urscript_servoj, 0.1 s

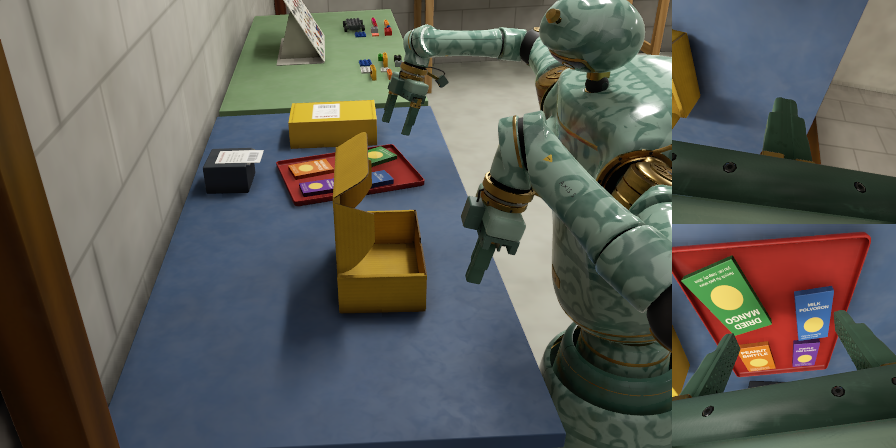R joints 89 98 -68 108 126 -90 9, 457 -499 130, 31 16 -94, -45 89 0, 93. L joints 129 81 -80 142 148 -124 106, 377 309 212, 26 0 -97, 0 100 0, 0. Torso joints 187. Base. Camera 523 1128 768, 5 -87 -50, -100 -4 -5
servoj([1.5590, 1.7108, -1.1835, 1.8802, 2.2023, -1.5649, 0.1650]) # right
rq_move(39) # right
servoj([2.2556, 1.4158, -1.4024, 2.4780, 2.5888, -2.1703, 1.8452]) # left
rq_move(255) # left
set_torso([0.187])
set_base([0.000, 0.000, 0.0000])

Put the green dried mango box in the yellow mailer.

servoj([1.5473, 1.7037, -1.1818, 1.7088, 2.2682, -1.6083, -0.0477]) # right
